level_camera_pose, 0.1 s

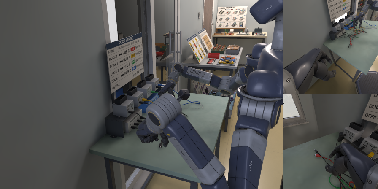R 120 564 1190, 15 82 -55, -96 0 -27, 15, tips 14 26 124, 15 68 125, 6 43 74, -10 40 66, -22 39 60. L 37 441 658, 29 93 25, 64 1 -77, 15, tips 15 -26 124, 15 -68 126, 6 -43 74, -10 -40 66, -21 -39 59. Base. Camera 714, -2 38 92, 100 6 0
R530641547515582445404500473015t500500500i500500500m500500500r500500500l500500500 L509610414529593525564501423015t500500500i500500500m500500500r500500500l500500500 B500500500

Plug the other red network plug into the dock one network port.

R530641547515582444404500473015r500500499l501500499 L509610415529593524564501423014t499500500r500500499 B500548500
